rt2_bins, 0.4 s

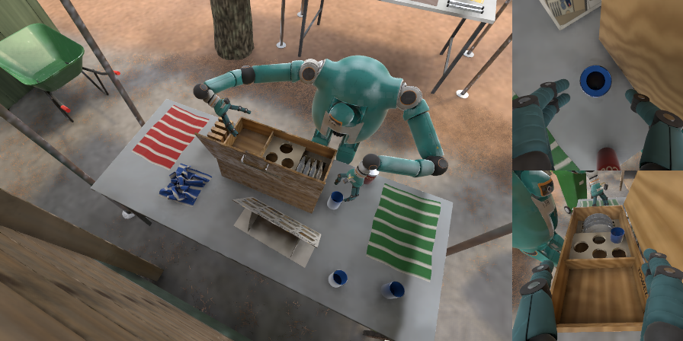R 391 -445 370, 1 85 -53, 100 0 1, 126, tips 0 -75 146, 12 74 147, -12 74 147. L 432 121 157, 27 -23 -94, -64 -77 1, 81, tips 0 50 146, 12 -49 147, -12 -49 146. Base. Camera 1111 5 1382, -43 -23 -87, -42 91 -3

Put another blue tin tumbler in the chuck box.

0 128 128 128 128 128 128 0 128 128 128 128 128 128 128 128 128 132 128 105 127 128 127 90 128 128 128 128 128 128 128 128 128 128 128 128
